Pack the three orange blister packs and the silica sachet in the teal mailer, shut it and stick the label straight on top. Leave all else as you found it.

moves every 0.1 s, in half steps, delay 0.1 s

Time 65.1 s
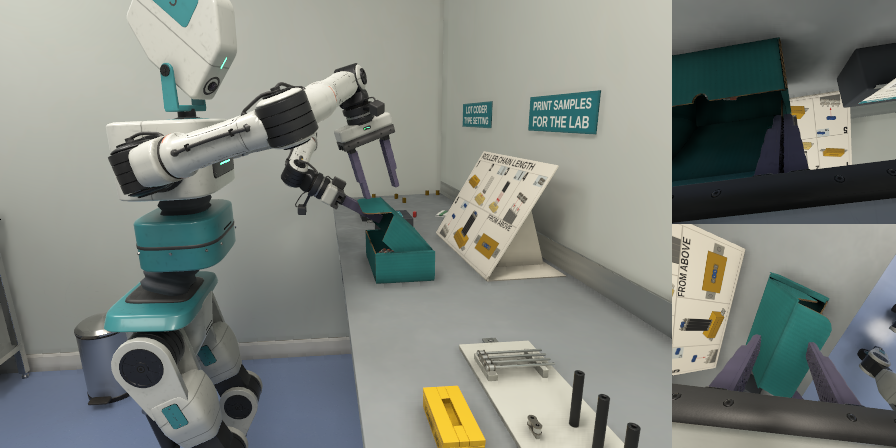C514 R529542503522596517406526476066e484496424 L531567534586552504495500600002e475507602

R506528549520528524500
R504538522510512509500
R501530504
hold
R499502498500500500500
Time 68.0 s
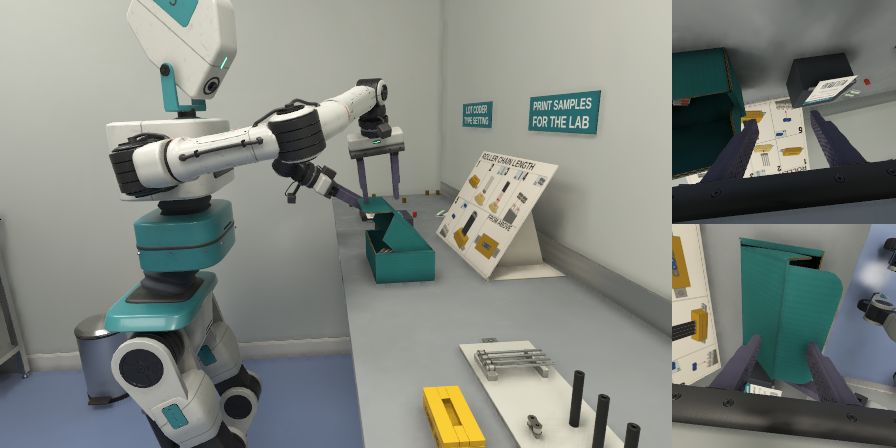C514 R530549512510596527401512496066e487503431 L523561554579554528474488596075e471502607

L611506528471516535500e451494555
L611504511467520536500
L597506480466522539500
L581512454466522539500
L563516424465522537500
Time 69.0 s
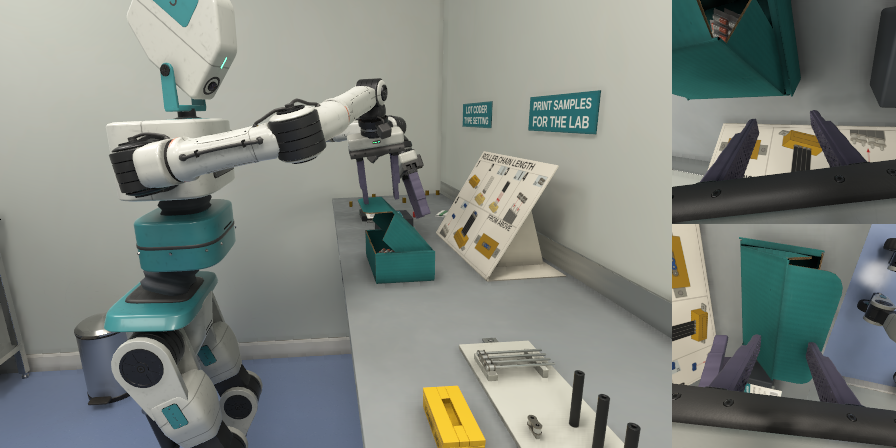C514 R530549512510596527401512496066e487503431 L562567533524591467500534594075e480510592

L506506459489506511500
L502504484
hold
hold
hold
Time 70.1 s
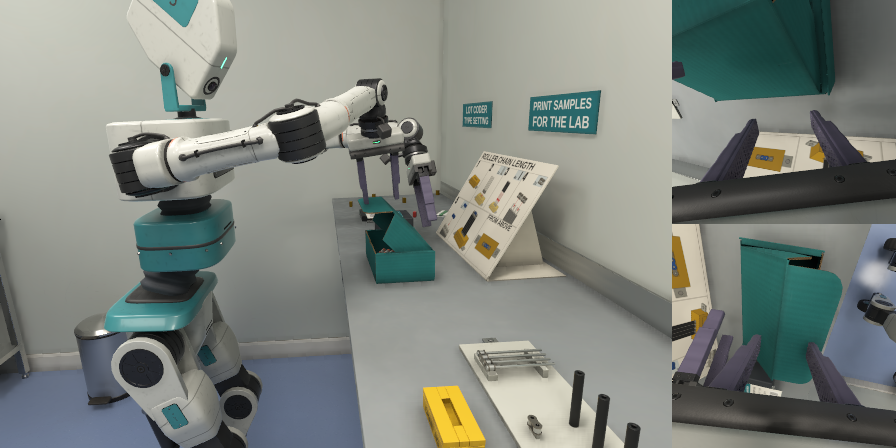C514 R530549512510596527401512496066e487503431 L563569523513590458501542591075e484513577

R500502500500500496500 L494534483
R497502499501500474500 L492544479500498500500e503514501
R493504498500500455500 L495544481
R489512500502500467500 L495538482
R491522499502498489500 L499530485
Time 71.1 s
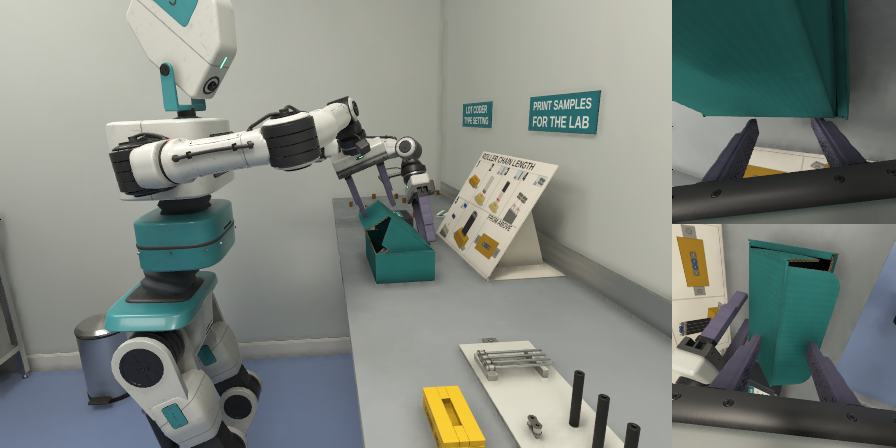C514 R529557512532591527406534496066e486506422 L561581517513590458500542591075e484518577

R520520501
R520516501
R520514501500500500500
R522514502501500504500 L500502500
R522514502501500508500
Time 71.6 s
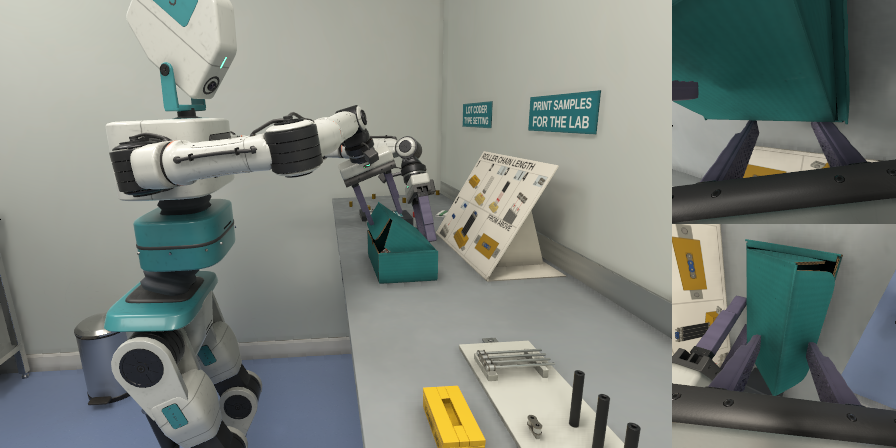C514 R533561512531591527406534495067e487508424 L561581517513590458500542591075e484518577

R520514501499500515500
R515514501497500520500
R509518501499500520500
R503520501501500515500
R500518500
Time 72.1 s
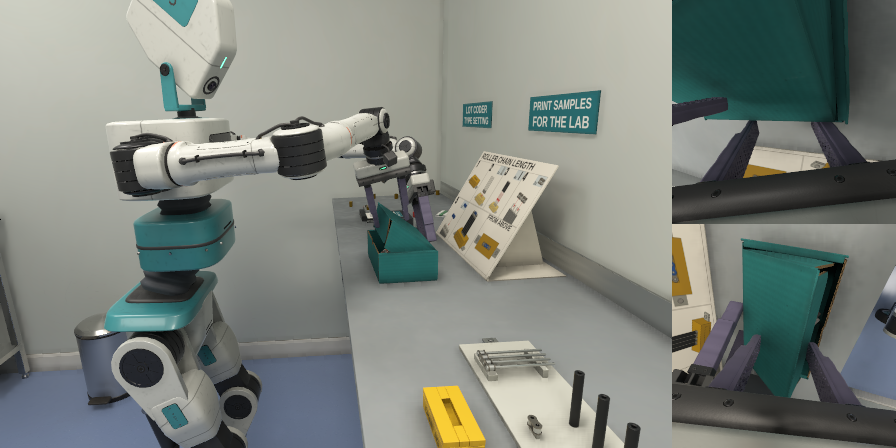C514 R536565512516595526402518495067e488510430 L561581517513590458500542591075e484518577

R498514501499502498500
R496516500499502496500
R496516500501500497500
R496516500
R496516500500500500500
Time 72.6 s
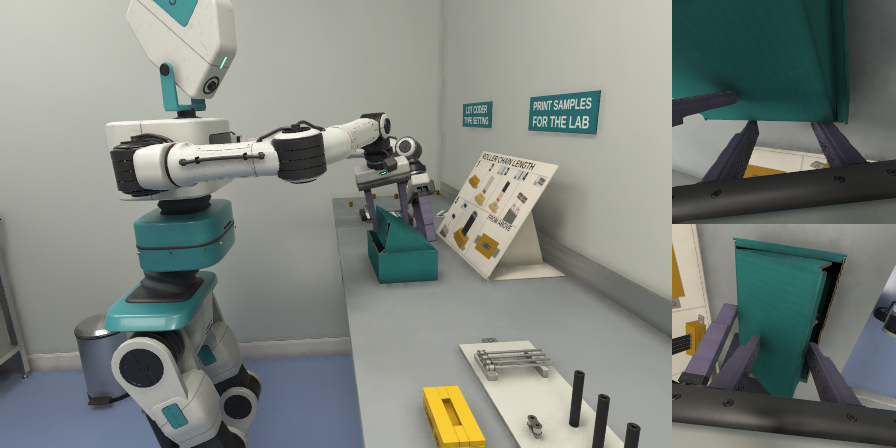C514 R536567512517595527402519495067e488512429 L561581517513590458500542591075e484518577

R494518500
R494518500498500501500
R494516500
R496514500501500502500
R496514500
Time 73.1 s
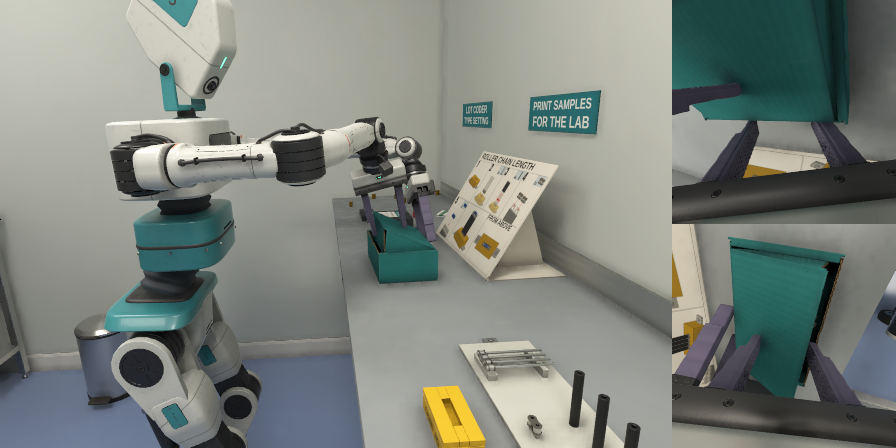C514 R535569512520594526402522495068e488513428 L561581517513590458500542591075e484518577

R496512500
hold
hold
hold
R493512498498498516521
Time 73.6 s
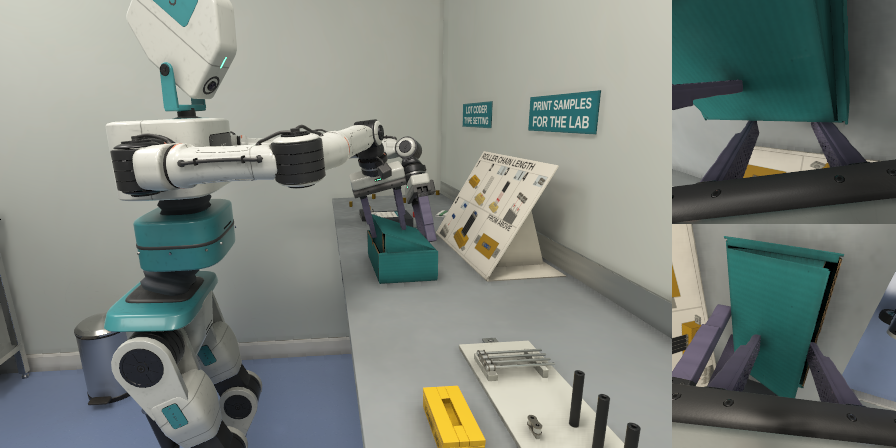C514 R534570512520594527403522496068e488513427 L561581517513590458500542591075e484518577

R489516500498498529500
R487518501500500532500
R485520499498500529500
R489518500500500522500
R491518499499500515500
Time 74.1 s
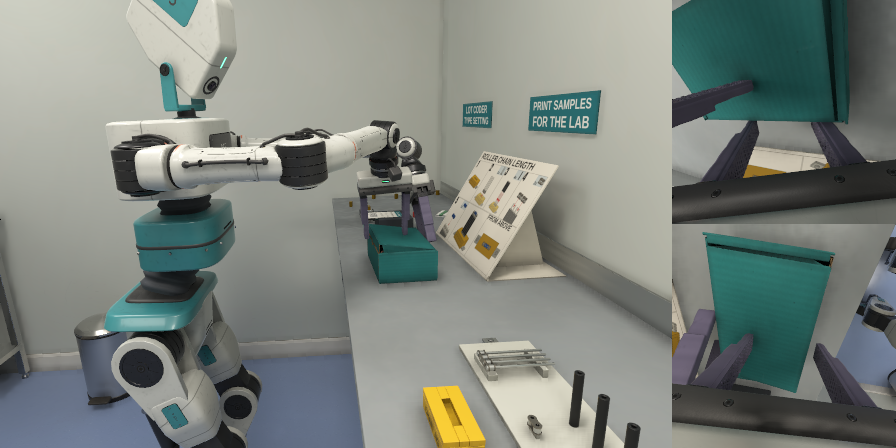C514 R532573512502597526400503495089e489515433 L561581517513590458500542591075e484518577

R491516499498500511500
R493516498498500511500
hold
hold
R493494498 L508482510500500500460
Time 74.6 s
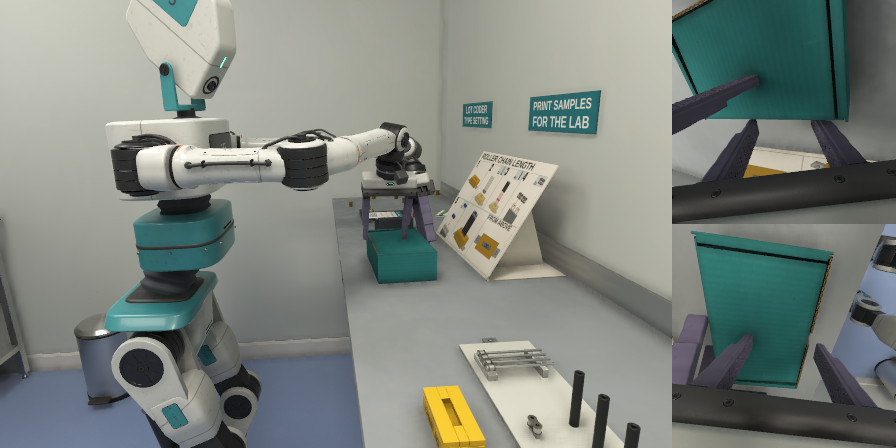C514 R531574512495596526400496495089e489516436 L561581517513590458500542591075e484518577

R494470496498496505500 L513458523500498500460
R507450484499488498500 L508432533500496500460
R517450466498476490500 L499422541497494499500
R527468449497466482500 L489444545492484495500e477474586
R535486440496458478500 L481472546486474492478
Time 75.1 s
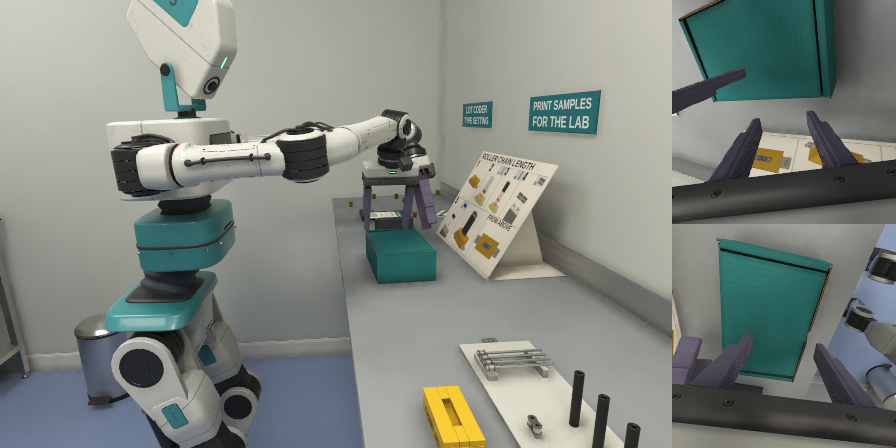C514 R533566508495597524401498485089e489512435 L563568524515590458498543590054e483513581

R537494434494456474500 L477486547484468491500
R539496429492454473500 L474490551480460486500
R542496424492450473500 L470496556475452484500
R543496423490446474500 L466500562470448484500
R545496421487446473500 L465500565466448483500
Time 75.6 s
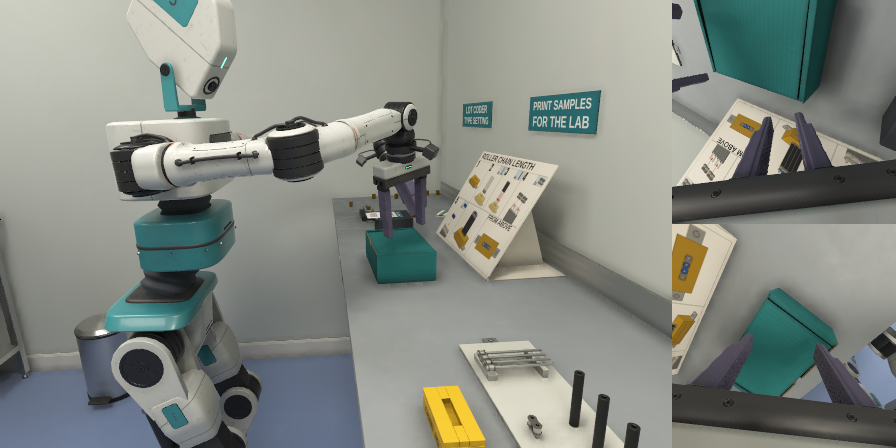C514 R543564490509598519418518445089e486510423 L557564538541579454475558577032e468512613

R545496421485446472500 L465498565461450481500e401516583
R545494421485446472500 L464498563459452482500
R541494429484450474500 L466496558459460483500
R537496434485456478500 L473498551462466485500
R535498441486460480500 L476498550465468486500
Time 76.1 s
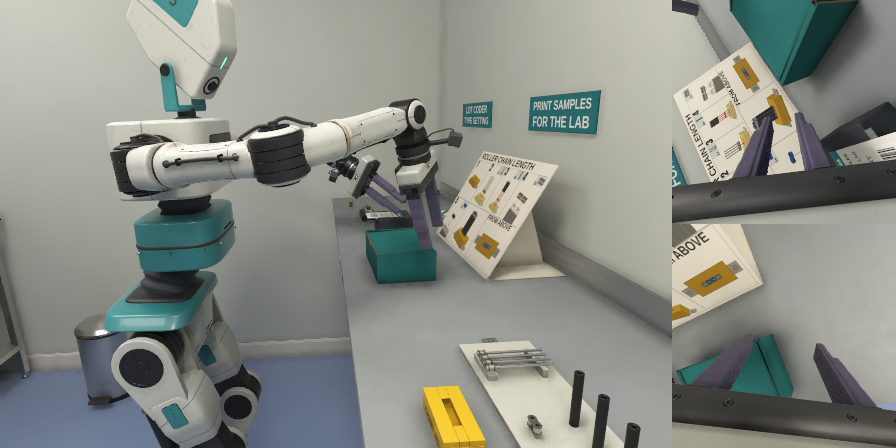C514 R555562468525596515461524411089e482510410 L548563556573552457460585535032e442519634

R529498448487466482500 L479498545469472486500
R524498457490472485500 L483498539476476488500
R516498475495482491500 L490498523484484493500
R507500491497494497500
L501500504
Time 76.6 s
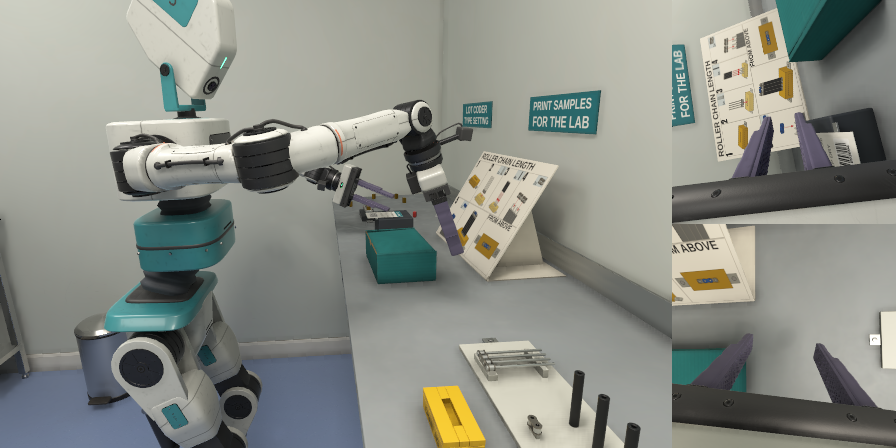C514 R562561456535593514492518402089e478511404 L542563566587533465466594504032e427527638

hold
hold
B494500509
B481500525
R497496503 B468499540
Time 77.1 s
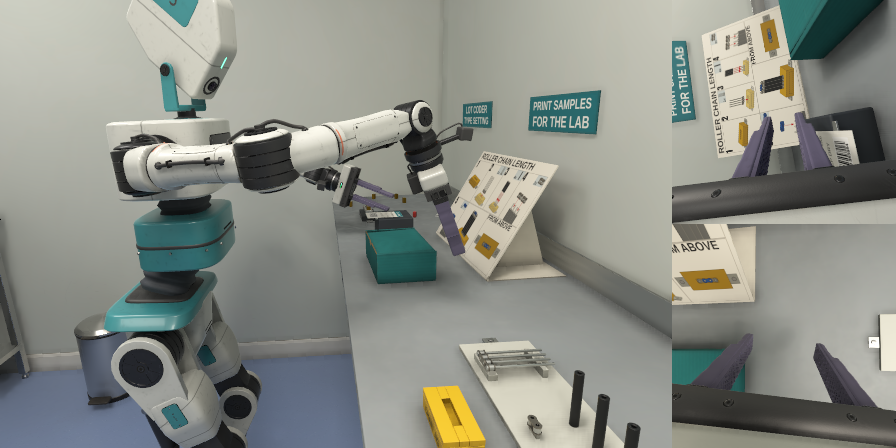C514 R562562457535593514493517402089e478511404 L541563568588533466466594503032e425527639

R493494505499498498500 L493496505 B462498547
L496498501 B466499542
B479499527
hold
R505504497 L507504496
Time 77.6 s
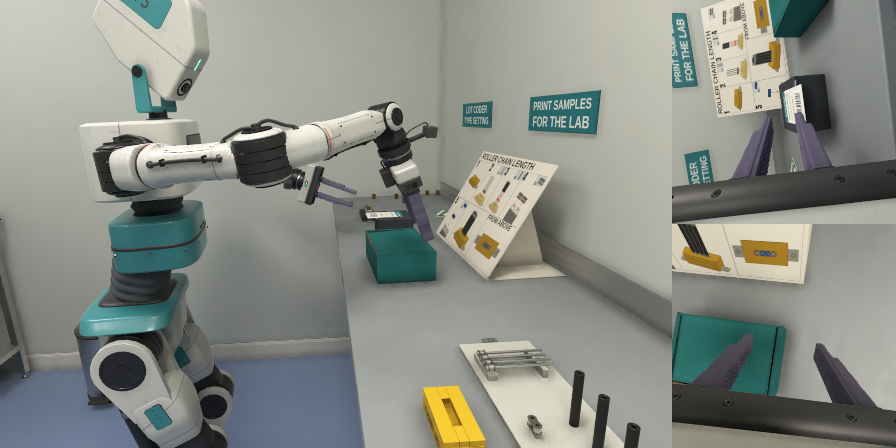C514 R550561480533592518508517402089e475511415 L513562586592533479466594498032e389527640

hold
hold
hold
hold
hold
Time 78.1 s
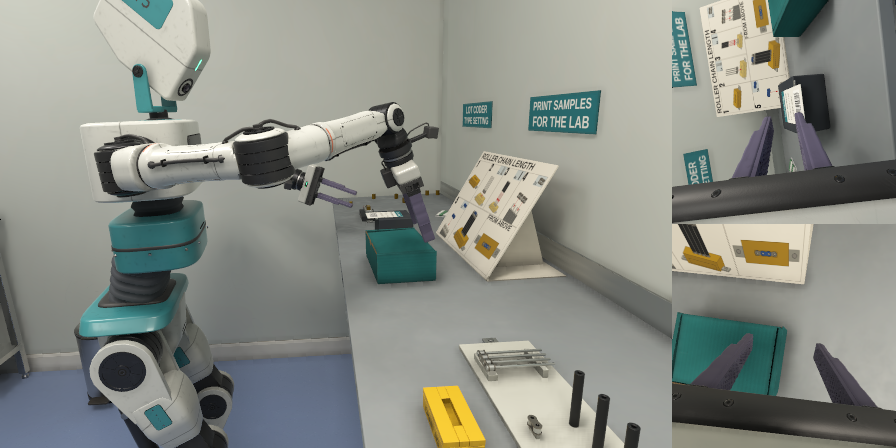C514 R551561479533593519508517402089e476511415 L514563586592533479466594498032e390527639

L501520496500502500500
L506540490e509530494
L522546487500502500500e520548488
L536540486500502500500e529552483
L540526487e533544483
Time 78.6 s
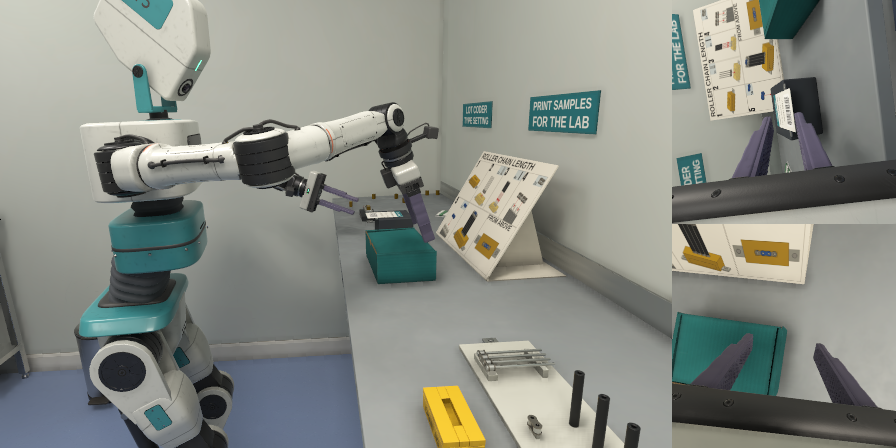C514 R551561479533593519508517402089e476511415 L516569584592533478466594499032e392533638

L539516490e531536483
L533508491e528526486
L525504493e522516489
L516498497
hold
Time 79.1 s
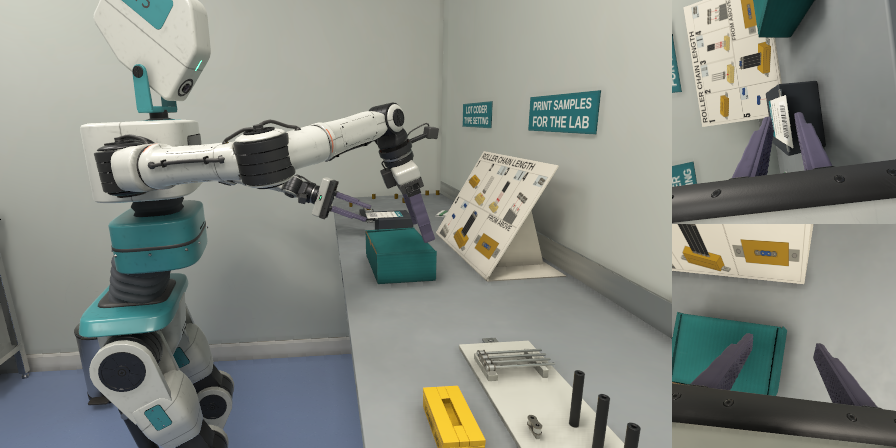C514 R551561479533593519508517402089e476511415 L526574581591533477465594499032e400542634

hold
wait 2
R500500500500500500460 L500502500500500500468
R500500500500500500460
R500500500500500500460 L500500500
hold
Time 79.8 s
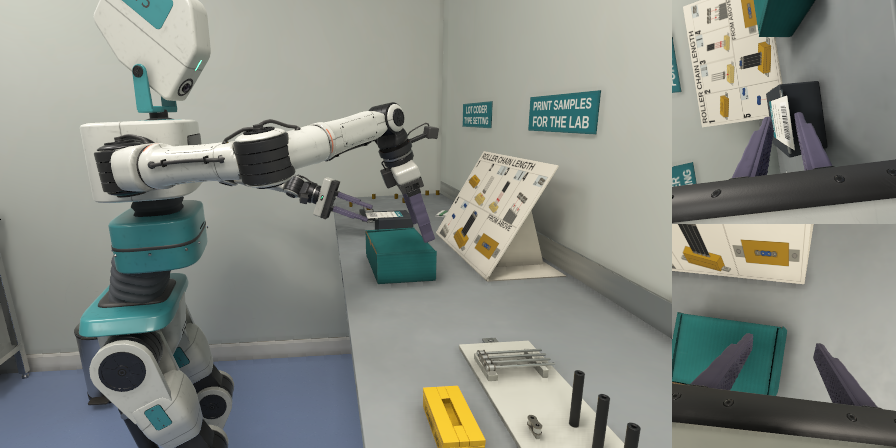C514 R551561480533593519508517402089e476511415 L527574581591533477466594499032e400542634

R500500500500500500460
R500500500500500500460
R500500500500500500460
hold
hold
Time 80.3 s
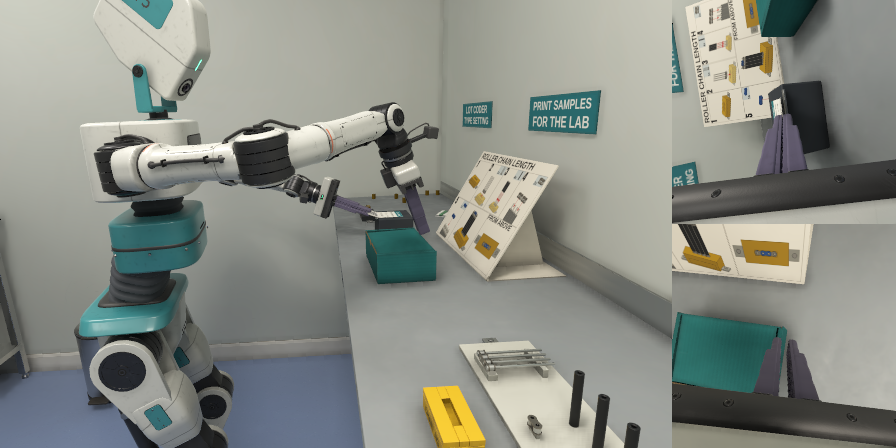C514 R551561479533593519508517402000e476511415 L527573581592532477466594499000e400542634

hold
L498502500
L496490501
L492472500
L487452499
L487438499
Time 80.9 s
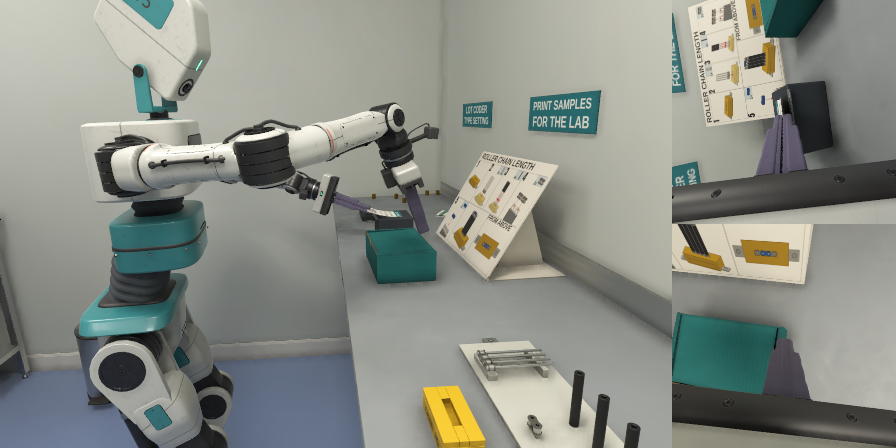C514 R551561479533593519508517402000e476511415 L526569581592533477466594499000e400540634

L490436490
L493440477
L503458450
L514480425e555522478
L520496414500498500500e568532467
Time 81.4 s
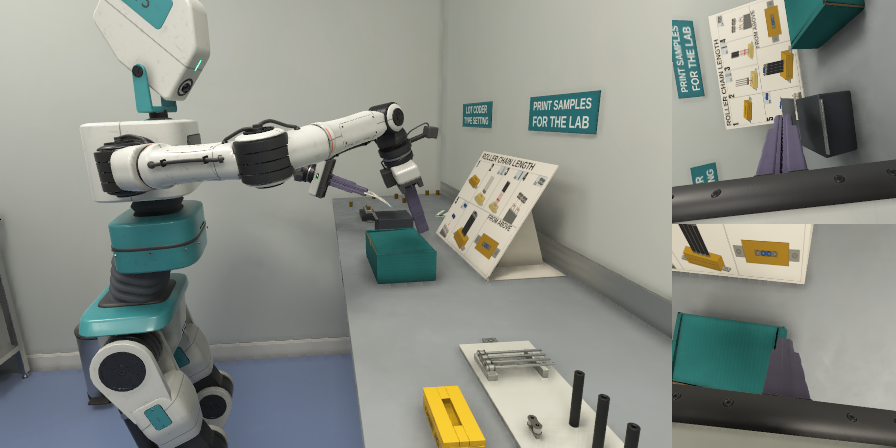C514 R551561479533593519508517402000e476511415 L524555573591533477465594499000e402535635

L522500411e573536458
L521502409500498498500e571538450
L521504409e570534444
L521504409e566542435
L521500409e560548426
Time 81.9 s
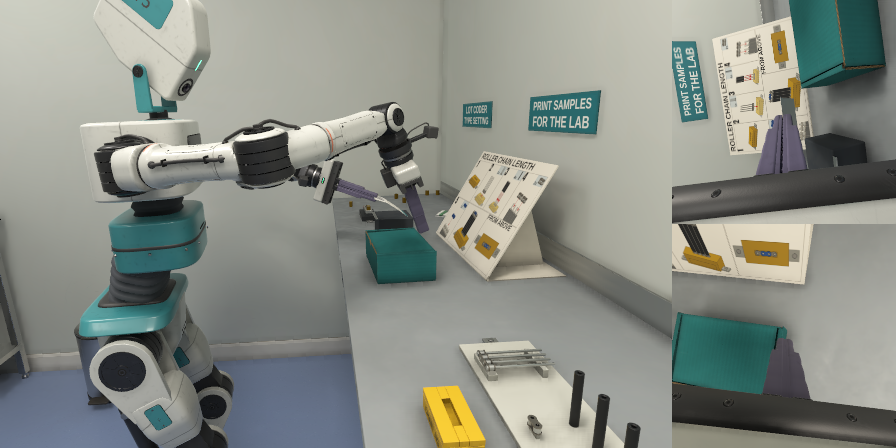C514 R551561479533593519508517402000e476511415 L530555548592533478466594498000e421544623

L520502412e555538425
L520500412500498500500
L522502411e546534412
L520502412
L518502422
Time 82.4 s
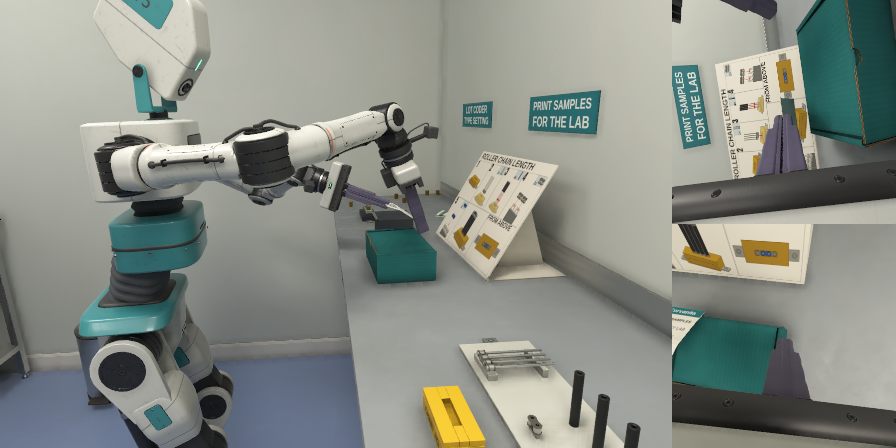C514 R551561479533593519508517402000e476511415 L536556524592533479466594498000e436555602

L515500435
L510500451
L507500466
L505500485
L501500496e504494499
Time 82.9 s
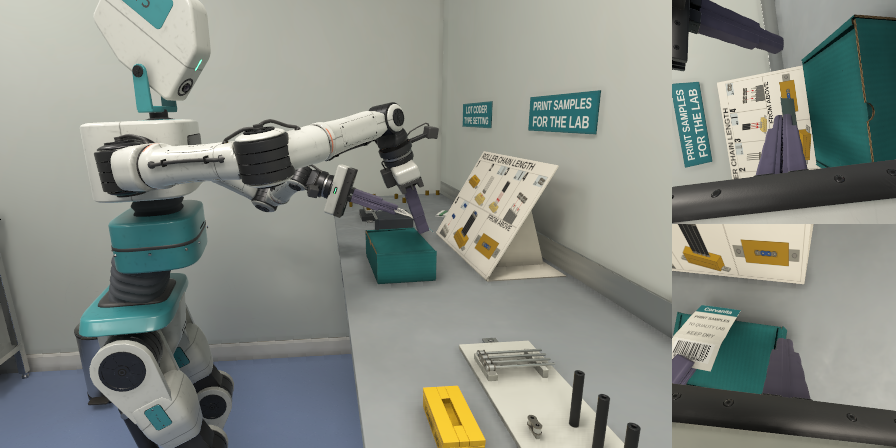C514 R551561479533593519508517402000e476511415 L539556509592533479466594498000e443557586

L500500500500500500500
hold
L498502500
L490508500
L479514498e485524497
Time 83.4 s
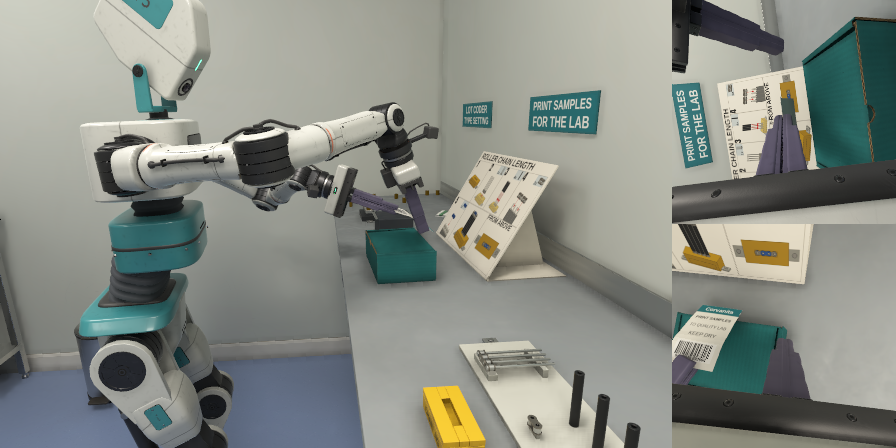C514 R551561479533593519508517402000e476511415 L539556509592533479466594498000e443557586

L475516497e477536491
R501500504 L475518499
R501500522 L477520499
R500502547 L480522500
R500504576 L484524499
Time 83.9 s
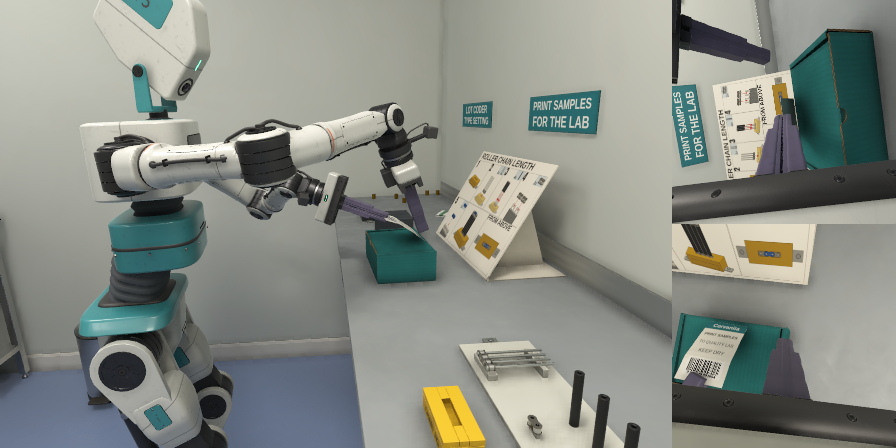C514 R551561483533593519508517402000e476511416 L533561509592533479466594498000e438563586

R500504596500502500500 L485526499
R500504602 L485526499e480524494
R498508597 L487528499e473532489
R499524572 L491526498e476526491
R499540543502502500500 L494524499e483516498
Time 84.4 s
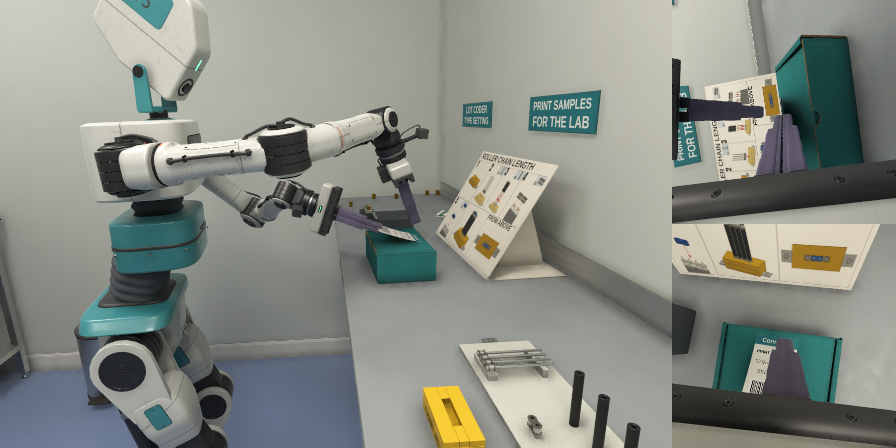C514 R551563508533593518507517402000e481510436 L529568509592533479466594498000e433570585

R501546516 L496516499e492508500
R501542504
R500532500 L500500500
R500522500
R500512500
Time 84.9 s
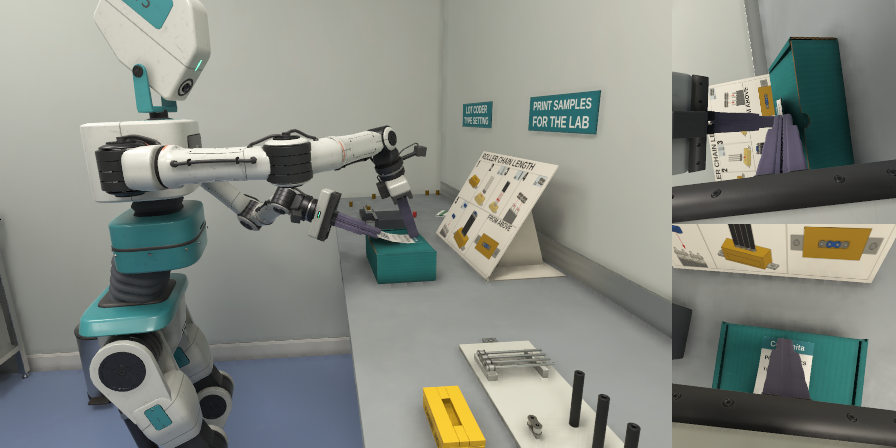C514 R551574511533592519506518402000e481515440 L528571509592533479466594498000e431572585

hold
hold
L500500500500500500532
hold
hold
hold
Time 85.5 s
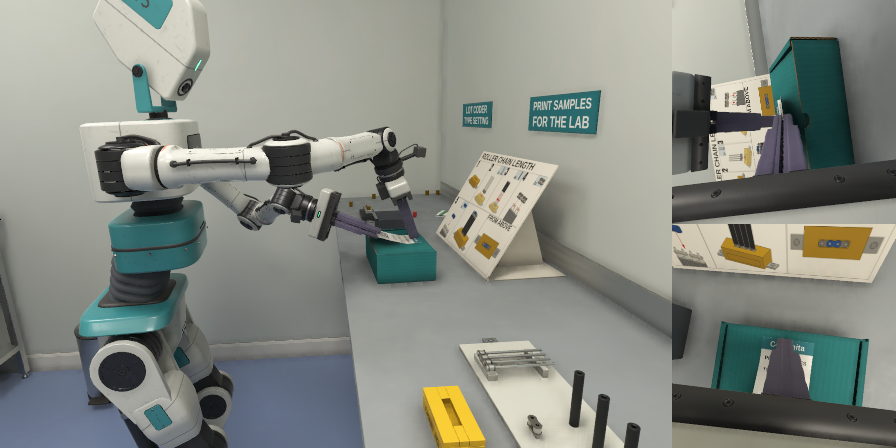C514 R551574511533592519506518402000e481516440 L528571509592533479466594498013e431572585

hold
L498510500
L490508500501500504500
L475506499500500508500
L464502506499500515500
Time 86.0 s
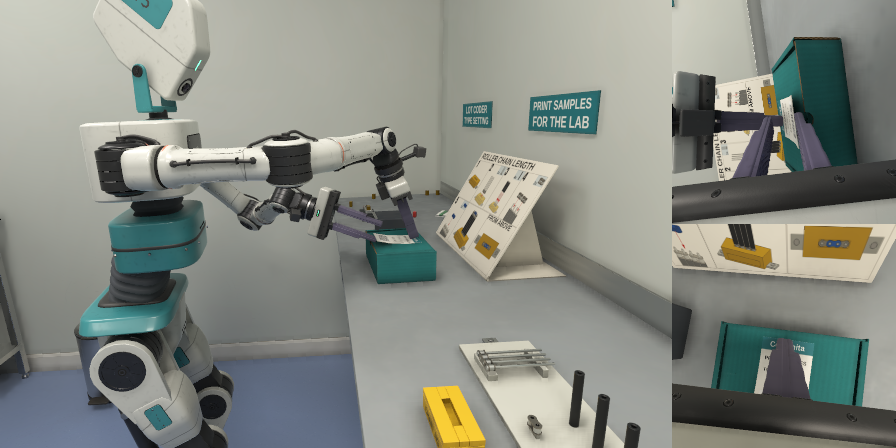C514 R551574511533592519506518402000e481516440 L527569509592533479466594498032e431572585

L465492518500500518500
L474482539499498525500e514476526
L483470561498498529500e523462538
R496500499 L488464576497500535500e525452542
R487486499 L489462580498500537500e525448540
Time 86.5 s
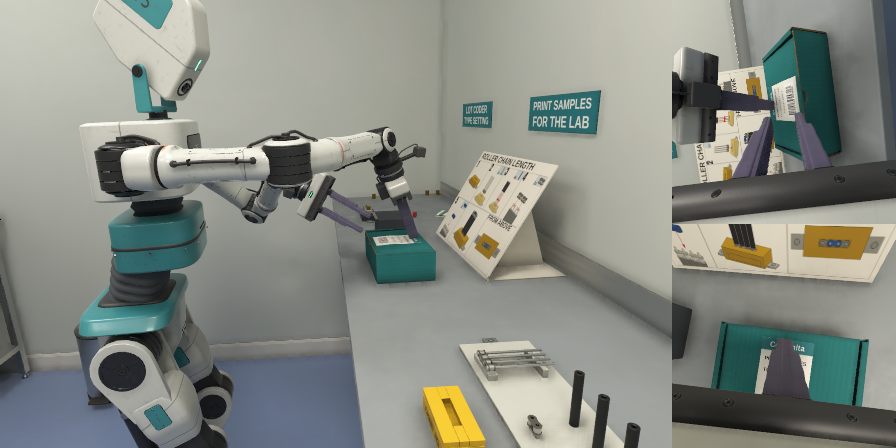C514 R550574512533592519506518402000e481515440 L519564521582554479444583496033e434565592

R473482498 L488460578497500535500e526446533
R456490495 L488460574497500535500
R458508495 L487466564499500531500
R475522497 L491476545498500521500
R488524501 L495488526499500513500
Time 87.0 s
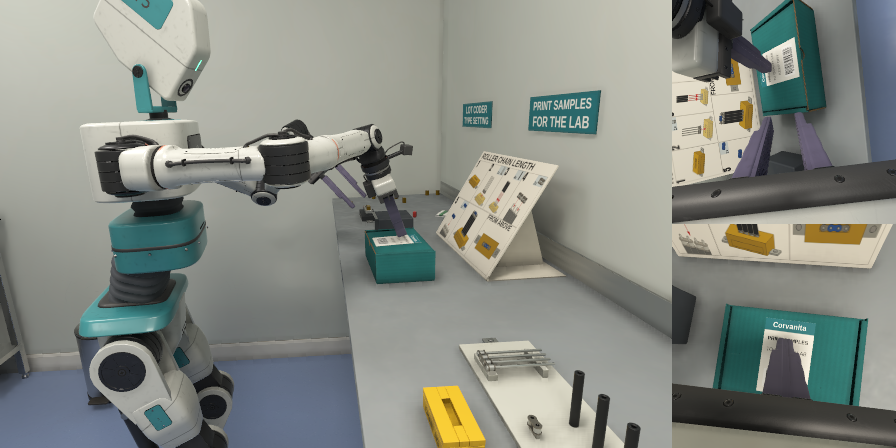C514 R542574511533592519506518402000e481515434 L516554539563574478423564495033e439553599

L498496511
R494502499
R485486499
R473482498 L500500500
R458492497
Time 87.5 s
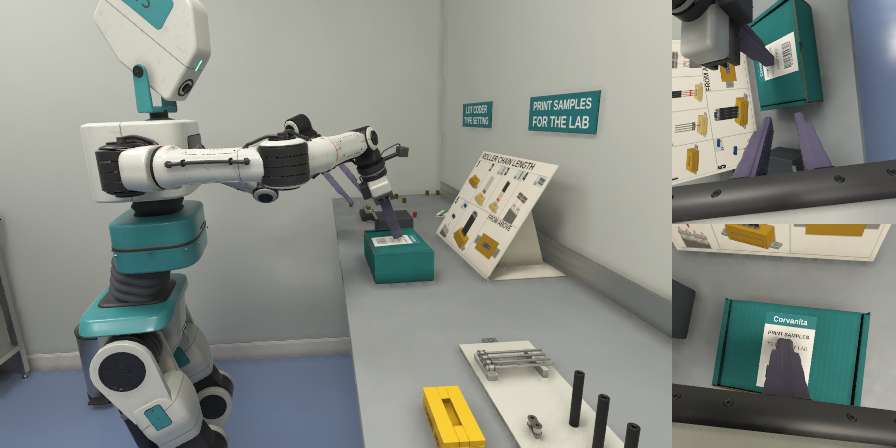C514 R539572511533592519506518402000e481515433 L516553540561576477421562495033e440552600

R458510497
R475522499
R490522500
hold
hold
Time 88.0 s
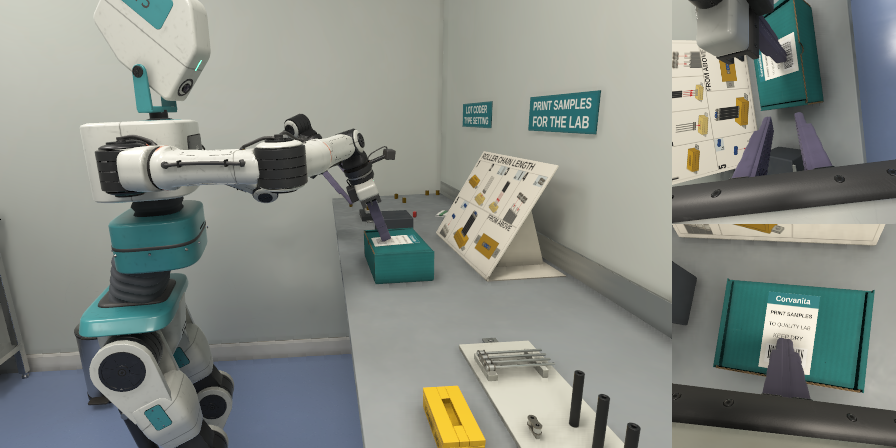C514 R532574510534592519506518402000e480516428 L516553540561576477422562495033e440552600

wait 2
R498484498498500502540
R498458492498500502540
R504428471500500500540
R505414446500500500540
R505416429500498500540
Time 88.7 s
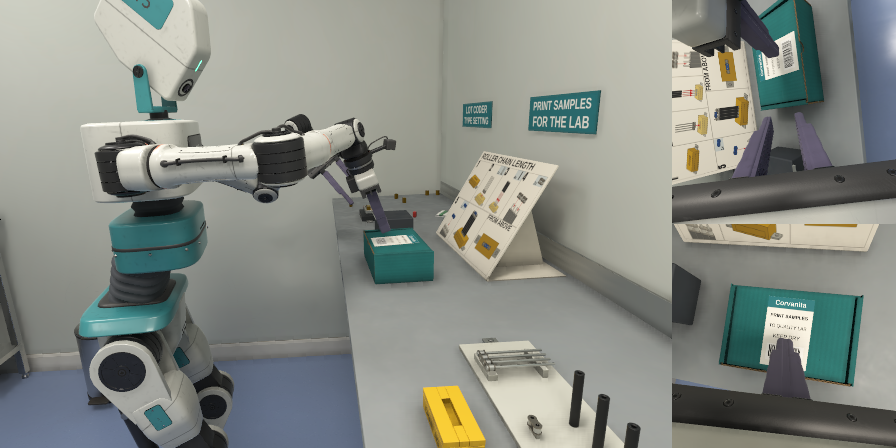C514 R532566507533593518506517402000e479512427 L516553541561576477422562495033e440552600

R504428425500498500540
R503448440500500500540
R504464460500500500540
R502484481
Re497490497
